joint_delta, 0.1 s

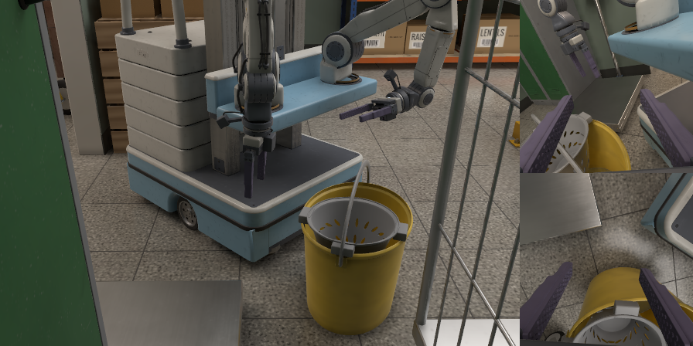R joints 44 19 145 -8 20 -63, 443 -362 378, -8 1 -100, -44 89 5, 80. L joints 10 49 141 65 79 -23, 464 -1 458, -28 -95 -11, -93 30 -23, 80. Torso joints 192. Camera 1209 -1100 925, -64 63 -44, 71 71 -1

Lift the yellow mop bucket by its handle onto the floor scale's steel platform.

R383466518481523505500 L500473474418484488500
